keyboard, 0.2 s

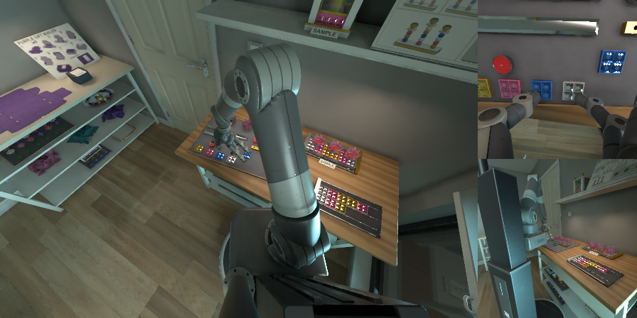R -74 742 523, -2 100 1, 92 2 -40, 57, tips 0 -41 176, 30 125 157, 0 40 178, -30 125 157. Camera 824, 0 85 53, 100 0 0

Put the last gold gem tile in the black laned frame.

> a46 w15
